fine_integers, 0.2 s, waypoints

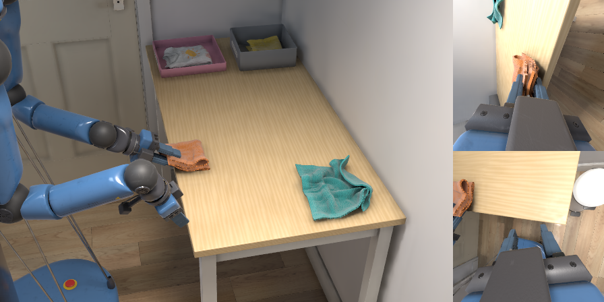R 441 -203 71, 37 33 -87, 31 -92 -23, 50. L 469 74 36, 86 0 -50, -50 0 -86, 25. Base. Camera 333 -1316 1093, 17 79 -60, 98 -21 0
44102,-20318,7102,-27580,-3660,-6060,4952,46926,7425,3609,-15870,15879,-9147,2484,0,0,0

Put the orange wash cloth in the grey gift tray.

44116,-20314,7097,-27582,-3660,-6056,4952,46933,7421,3602,-15824,15816,-9219,2184,3,2,-1
